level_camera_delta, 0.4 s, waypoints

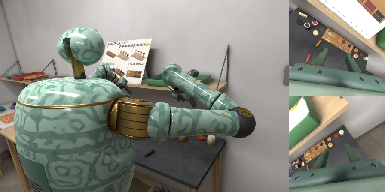R 181 296 839, 40 75 52, 56 24 -79, 55. L -136 299 1086, 41 76 51, 90 -23 -37, 55. Base. Camera 613, -2 28 96, 100 9 0

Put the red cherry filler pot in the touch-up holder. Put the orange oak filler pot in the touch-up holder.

R508565495485482491504 L474565519505519516504 B500500500
